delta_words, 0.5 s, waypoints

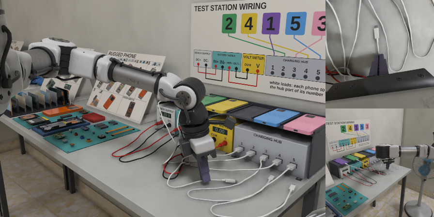R 104 382 712, 20 98 4, 20 0 -98, 2. Camera 407, 0 27 96, 100 1 0

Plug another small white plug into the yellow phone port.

R left 13 down 8 away 6 ccw 7 close 2
